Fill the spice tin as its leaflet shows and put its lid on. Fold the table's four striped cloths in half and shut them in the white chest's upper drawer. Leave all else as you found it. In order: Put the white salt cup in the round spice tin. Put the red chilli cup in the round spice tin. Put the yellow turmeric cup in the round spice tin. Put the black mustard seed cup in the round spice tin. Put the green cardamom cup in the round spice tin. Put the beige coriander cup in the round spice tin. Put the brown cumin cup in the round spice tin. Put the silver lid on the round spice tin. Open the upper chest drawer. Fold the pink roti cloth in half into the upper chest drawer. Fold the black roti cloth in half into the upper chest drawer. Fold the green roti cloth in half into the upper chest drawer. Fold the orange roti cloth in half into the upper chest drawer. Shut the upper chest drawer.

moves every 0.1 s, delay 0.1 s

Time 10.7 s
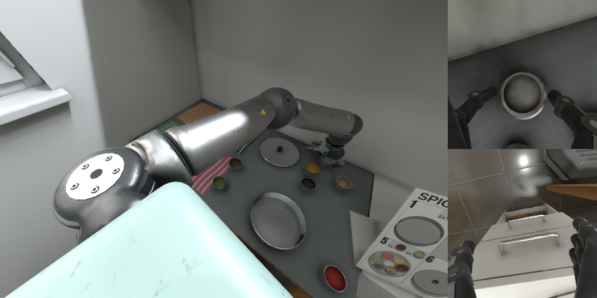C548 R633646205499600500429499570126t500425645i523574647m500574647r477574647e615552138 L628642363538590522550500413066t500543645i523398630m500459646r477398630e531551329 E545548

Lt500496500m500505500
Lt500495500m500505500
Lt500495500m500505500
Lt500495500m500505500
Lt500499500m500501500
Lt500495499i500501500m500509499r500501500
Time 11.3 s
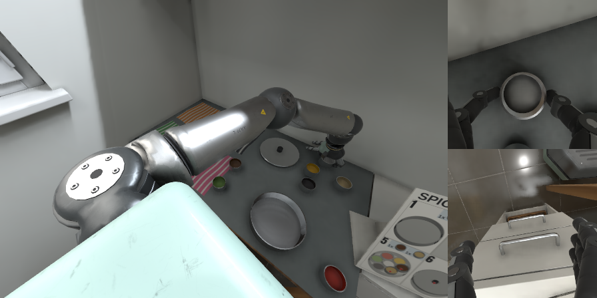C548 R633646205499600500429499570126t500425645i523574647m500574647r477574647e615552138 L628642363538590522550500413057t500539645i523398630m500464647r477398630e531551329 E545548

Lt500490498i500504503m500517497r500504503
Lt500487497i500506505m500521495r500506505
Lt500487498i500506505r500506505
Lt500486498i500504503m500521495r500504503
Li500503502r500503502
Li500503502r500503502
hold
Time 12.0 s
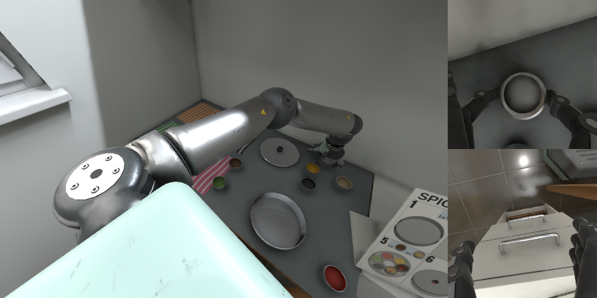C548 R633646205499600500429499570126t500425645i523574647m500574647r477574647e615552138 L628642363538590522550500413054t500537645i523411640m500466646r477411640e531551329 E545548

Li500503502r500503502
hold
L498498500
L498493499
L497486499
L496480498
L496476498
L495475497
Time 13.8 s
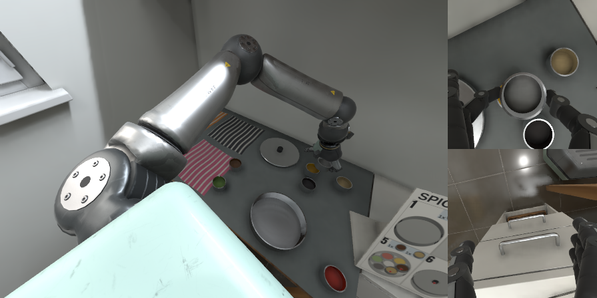C548 R633646205499600500429499570126t500425645i523574647m500574647r477574647e615552138 L604625342542590513529500404054t500537645i523412641m500466646r477412641e506528346 E545548

L468497473500510501500
L468497474499510501500
L468498475499510500500
L469499475499510500500
L470500475500511500500
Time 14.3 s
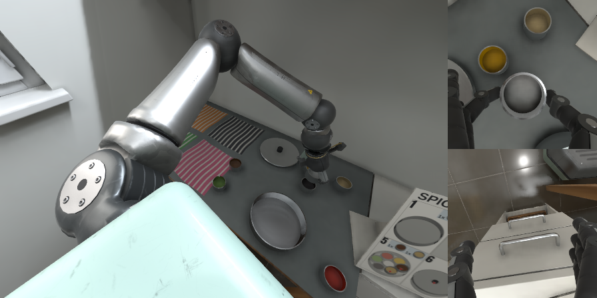C548 R633646205499600500429499570126t500425645i523574647m500574647r477574647e615552138 L587624327544590504510500401054t500537645i523413641m500466646r477412641e495524351 E545548

L469501475500512500500
L468502474500513500500e483497505
L468501474499513500500
L469501475499512501500
L469501475500512501500
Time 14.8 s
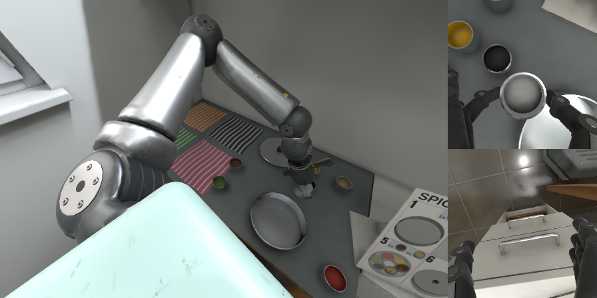C548 R633646205499600500429499570126t500425645i523574647m500574647r477574647e615552138 L571625313543590494487500401054t500537645i523413641m500466646r477412641e486523354 E545548

L470501475500513500500
L470501474499513500500e488500503
L470502475499512500500e490500502
L472502477500511500500
L475501480500510500500
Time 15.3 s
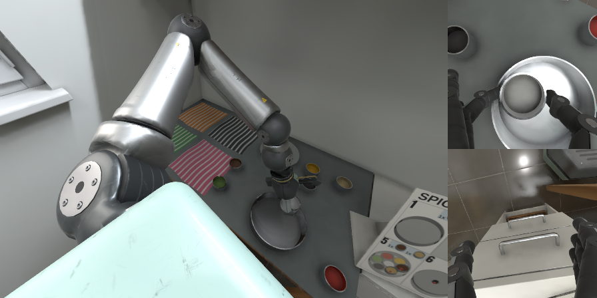C548 R633646205499600500429499570126t500425645i523574647m500574647r477574647e616552138 L556626299541590485465500406054t500537645i523413641m500466646r477413641e480523355 E545548

L482500486500508500500
L490500493
L496499497
hold
hold
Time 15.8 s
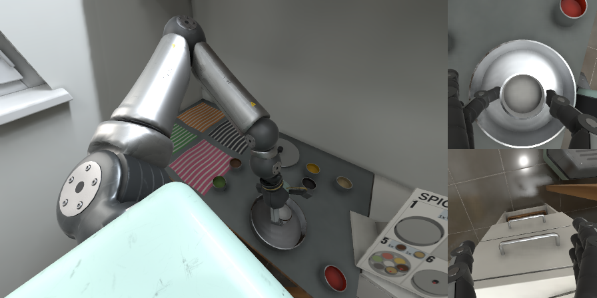C548 R633646205499600500429499570126t500425645i523574647m500574647r477574647e616552138 L551627295540590482458500409054t500537645i523413641m500466646r477413641e478523356 E545548

hold
hold
L499501500
L499504500
L498508500
L497510500
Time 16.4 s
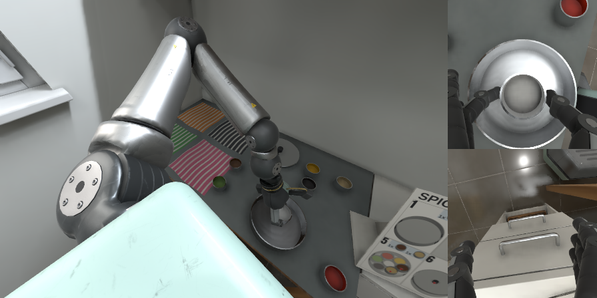C548 R633646205499600500429499570126t500425645i523574647m500574647r477574647e615552138 L551629295540590482458500409054t500537645i523413641m500466646r477413641e479525356 E545548

L497509500
L498505500
hold
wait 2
L499500500i500501501r500501501
Li500499499r500499499
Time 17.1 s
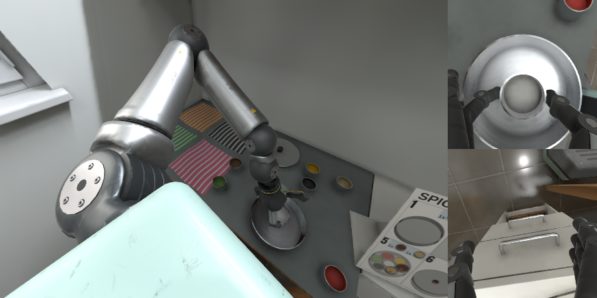C548 R633646205499600500429499570126t500425645i523574647m500574647r477574647e615552138 L551631295540590482458500409054t500537645i523412641m500466646r477412641e480527357 E545548

Li500502501r500502501
Li500499499r500499499
Li500497498r500497498
Li500497498r500497498
Li500497498r500497498
Li500497498r500497498
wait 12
Li500497498r500497498
hold
hold
hold
Li500497498r500497498
hold
hold
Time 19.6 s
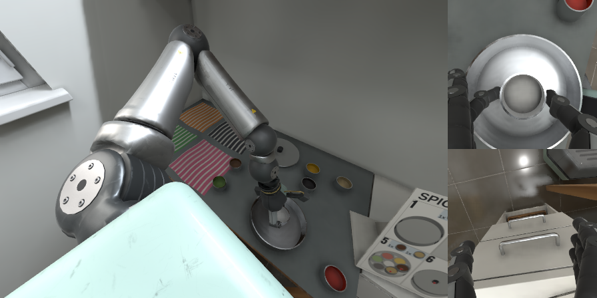C548 R633646205499600500429499570126t500425645i523574647m500574647r477574647e615552138 L551631295540590482458500409054t500537645i523420645m500466646r477420645e480527357 E545548

Li500497498r500497498
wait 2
Li500493496r500493496
L499501500
hold
Li500499499r500499499
hold
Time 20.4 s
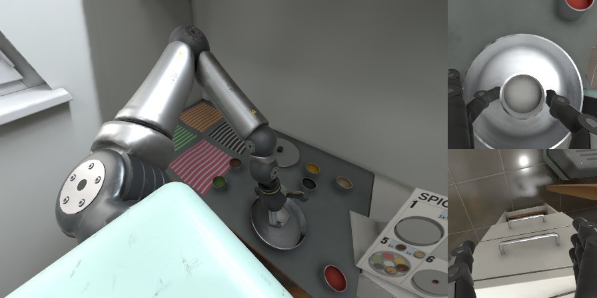C548 R633646205499600500429499570126t500425645i523574647m500574647r477574647e615552138 L551632295540590482458500409054t500537645i523414642m500466646r477414642e480528357 E545548

Li500502501r500502501
Li500501500r500501500
Li500501500r500501500
Li500504502r500505502
Li500506503r500506503
Li500507503r500507503
Lr500506502
Li500504501
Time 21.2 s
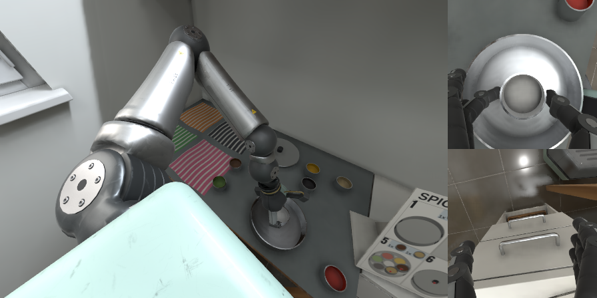C548 R633646205499600500429499570126t500425645i523574647m500574647r477574647e615552138 L551632295540590482458500409054t500537645i523424646m500466646r477425646e480528357 E545548

Li500504501r500505501
hold
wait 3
L498500500
L498501500
L498502500
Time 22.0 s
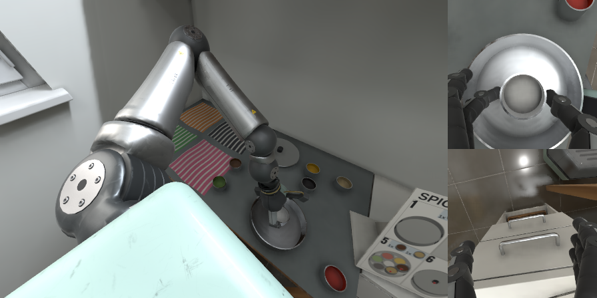C548 R633646205499600500429499570126t500425645i523574647m500574647r477574647e615552138 L550632295540590482458500409054t500538645i523427647m500466646r477429647e480528357 E545548

L499504500
L499505499
L499506499
L499506500
L498505500e501502501
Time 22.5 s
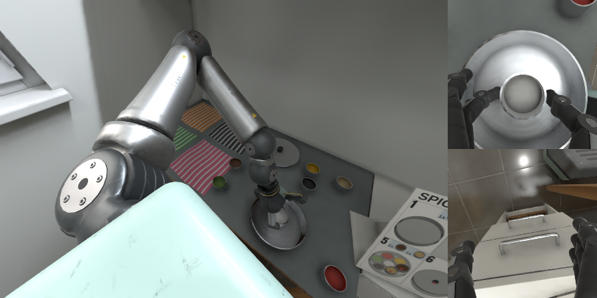C548 R633646205499600500429499570126t500425645i523574647m500574647r477574647e615552138 L551635295540590482458500409054t500538645i523427647m500466646r477429647e481531357 E545548

L498505500e503502500
L498505500
L499505500
L499505500
L499505500
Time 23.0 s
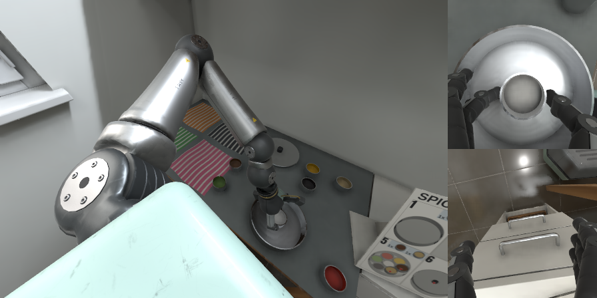C548 R633646205499600500429499570126t500425645i523574647m500574647r477574647e616552138 L550639295540590482459500409054t500538645i523427647m500466646r477429647e482533358 E545548

L499506500
L498506500
L498505499
hold
L499501500
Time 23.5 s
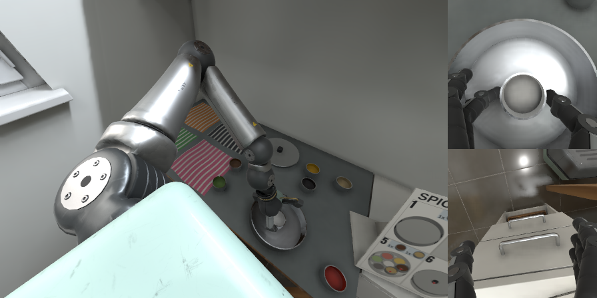C548 R633646205499600500429499570126t500425645i523574647m500574647r477574647e615552138 L550642295540590482458500409054t500538645i523427647m500466646r477429647e483535358 E545548

hold
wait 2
Lt500518499i500505501m500483500r500506501
Lt500529497m500482500
Lt500529496i500505500m500482500
Lt500515498i500505500m500489499r500505500
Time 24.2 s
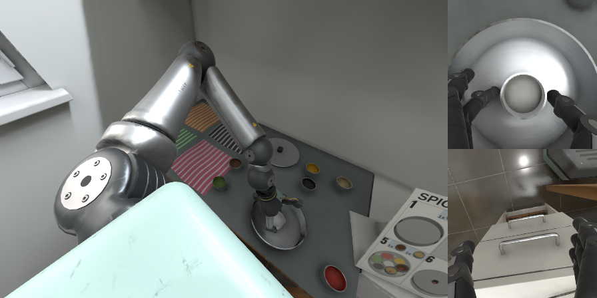C548 R633646205499600500429499570126t500425645i523574647m500574647r477574647e616552138 L550642295540590482458500409089t500558644i523432648m500451647r477434648e483535358 E545548

Lt500497501i500505500m500499500r500505500
Lt500490502i500506500m500503500r500505500
Lt500490502i500506500m500504500r500506500
Lt500493501i500506500m500503500r500506500
Li500506500r500506499
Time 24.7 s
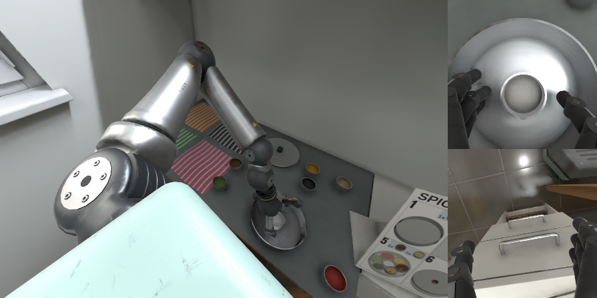C548 R633646205499600500429499570126t500425645i523574647m500574647r477574647e616552138 L550642295540590482458500409085t500553645i523441648m500451646r477442648e483535358 E545548

Lt500497500i500506499r500505499
Lt500499500i500506499r500505499
Lt500499500i500505499
hold
L499498500i500501500
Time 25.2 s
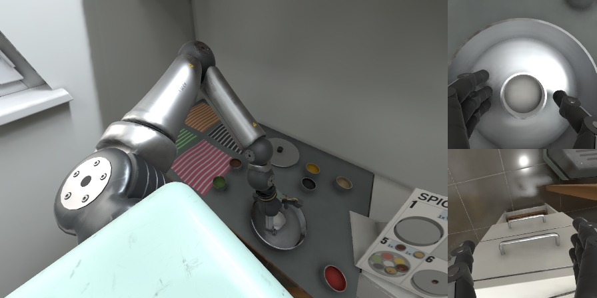C548 R633646205499600500429499570126t500425645i523574647m500574647r477574647e616552138 L550642295540590482459500409082t500551645i523449647m500452647r477449647e483535358 E545548

L499496500
L499490500
L499484501
L500479502
L500477501
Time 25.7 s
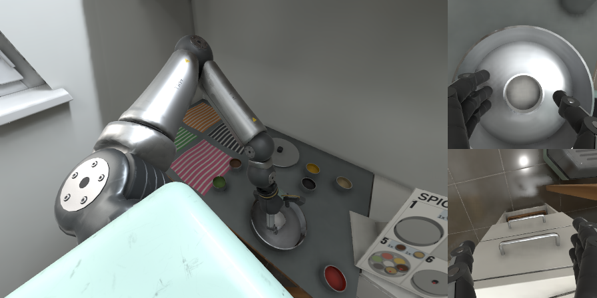C548 R633646205499600500429499570126t500425645i523574647m500574647r477574647e615552138 L551636295540590482459500409082t500551645i523449647m500452647r477449647e481531357 E545548

L500478501e494483496
L500482501e495485496
L500488501e497490497
L499494500
L499498500
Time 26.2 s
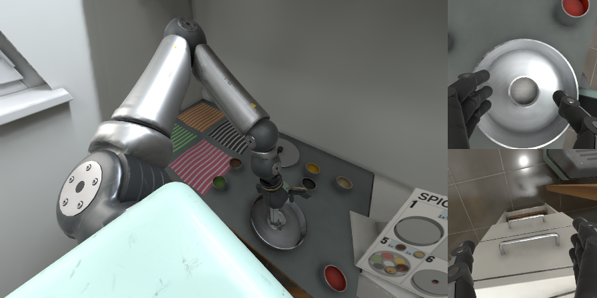C548 R633646205499600500429499570126t500425645i523574647m500574647r477574647e616552138 L551628296540590482458500409082t500551645i523449647m500452647r477449647e478524356 E545548

hold
L499499500
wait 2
Ri500505498r500505498
Ri500514493r500514493
Ri500523487r500523487
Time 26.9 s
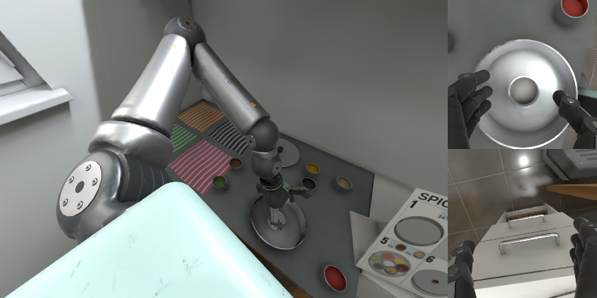C548 R633646205499600500429499570126t500425645i523578645m500574647r477578645e616552138 L551627296540590482458500409082t500551645i523449647m500452647r477449647e478524356 E545548

hold
Ri500513491r500513491
Ri500509493r500509493
hold
hold
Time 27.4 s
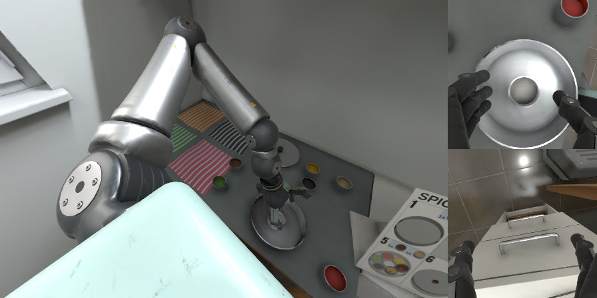C548 R633646205499600500429499570126t500424645i523602630m500574647r477602630e616552138 L551627296540590482458500409082t500551645i523449647m500452647r477449647e478524356 E545548

Li500486500m500499500r500486500
Lt500501500i500470496r500470495
Lt500502500i500464491m500497500r500461489
Lt500506500i500473490m500494500r500473491
Lt500509500i500478488m500491500r500478489
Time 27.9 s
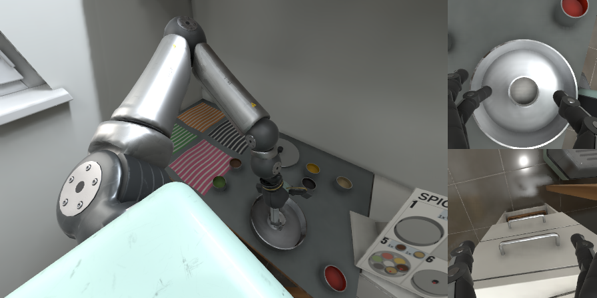C548 R633646205499600500429499570126t500424645i523602629m500574647r477602629e616552138 L551627296540590482458500409086t500553645i523415640m500449647r477413639e478524356 E545548

Lt500511500i500488493m500489500r500489494
Lt500513500i500493495m500489500r500491494
Lt500510500i500493495m500489500r500495496
Lt500512500i500495496m500490500
Lt500507501i500496497m500492500r500497497
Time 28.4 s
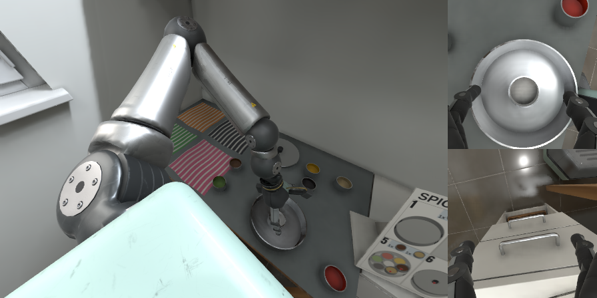C548 R633646205499600500429499570126t500424645i523602629m500574647r477602629e616552138 L551627296540590482458500409122t500570645i523399630m500431647r477399630e478524356 E545548

Lm500494500
Li500499499r500499499
Lt500503499
Rt500502500m500499500 Lt500500499m500502500
R498498500t500505500m500495500 L499499501t500496499m500506500
R496496502500499500500t500508500m500492500 L501499503500499501500t500492500m500509500
